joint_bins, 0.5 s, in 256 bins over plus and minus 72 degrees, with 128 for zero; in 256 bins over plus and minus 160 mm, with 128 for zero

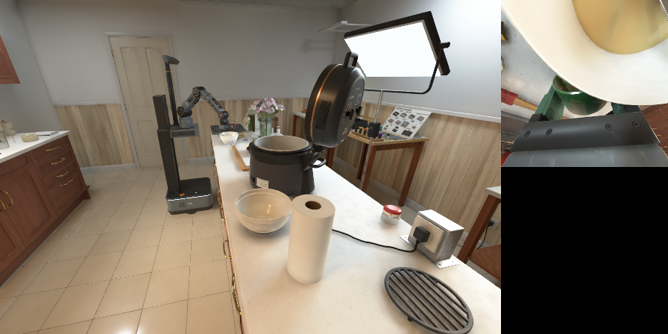R joints 47 45 86 0 49 -1, 419 -385 41, 0 -1 -100, -72 -70 0, 71. Torso joints 568. Base. Camera 204 -2320 545, 21 89 -40, 97 -24 -1

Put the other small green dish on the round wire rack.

128 110 161 130 83 126 174 128 128 128 128
